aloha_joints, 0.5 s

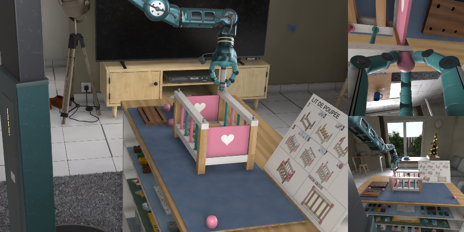R joints 24 48 41 -27 -95 -76, 559 -237 209, 14 17 -98, 62 76 22, 25, tips 0 -21 152, 18 10 151, -18 10 152. Torso joints 834. Base. Camera -617 -1673 795, 52 77 -36, 84 -54 4
[0.426, 0.837, 0.710, -0.463, -1.662, -1.328, 0.17, 0.000, -0.021, 0.152, 0.018, 0.010, 0.151, -0.018, 0.010, 0.152, 0.834, 0.000, 0.000, 0.000]

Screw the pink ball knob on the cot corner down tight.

[0.452, 0.941, 0.491, -0.087, -1.900, -0.183, 0.07, 0.000, -0.012, 0.148, 0.006, 0.004, 0.145, -0.006, 0.003, 0.146, 0.834, 0.000, 0.000, 0.000]
